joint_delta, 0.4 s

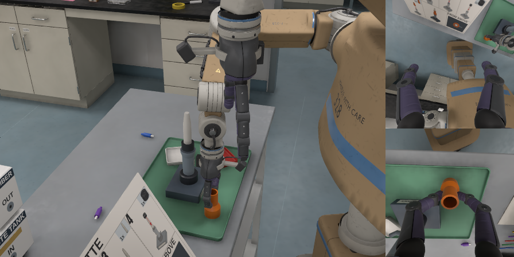R joints 97 8 -123 94 -58 4 107, 372 -133 57, 0 1 -100, 37 93 1, 23, tips 0 -19 145, 0 20 146. L joints 162 -2 -146 79 -60 80 -116, 369 177 481, 0 0 -100, 0 -100 0, 126, tips 0 75 146, 0 -74 147. Torso joints 586. Base. Camera 471 767 848, -5 -85 -53, -100 7 -2

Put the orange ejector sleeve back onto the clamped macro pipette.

R550517532539466533518484t500526487i500462479 L500500501501500500500500
